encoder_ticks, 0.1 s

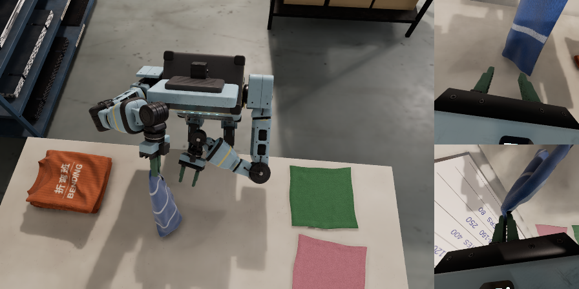R joints 150 19 -69 80 -100 107 -13, 543 -94 1344, 64 0 -77, -73 32 -61, 4. L joints 86 8 -78 129 12 -111 75, 426 -44 962, 77 -19 -61, -25 -97 -1, 53. Torso joints 407. Base. Camera 962 189 2418, -45 -7 -89, -11 99 -3
3750,2260,1265,2962,912,3268,1904,4,3031,2140,1159,3518,2189,782,2906,53,407,0,0,2048

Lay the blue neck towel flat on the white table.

3750,2261,1265,2963,912,3268,1906,0,3134,2066,1058,3444,2253,743,3092,53,407,0,0,2048
